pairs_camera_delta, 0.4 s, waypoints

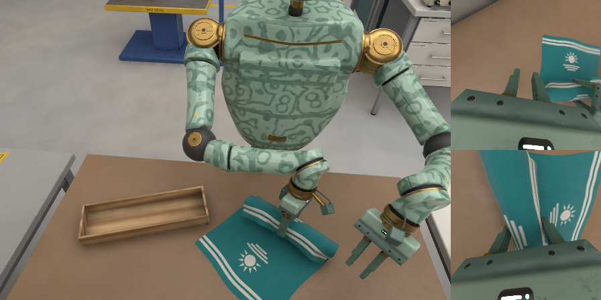R 174 208 880, -15 82 55, -61 36 -70, 61. L 289 254 689, -43 82 38, -60 -58 55, 25. Base. Camera 1627, 0 -70 -71

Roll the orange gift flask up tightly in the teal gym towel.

R: position x=+10 y=-12 z=+15 rotation rx=-4.1 ry=-14.0 rz=-10.5 grip=-10 | L: position x=+0 y=+0 z=+0
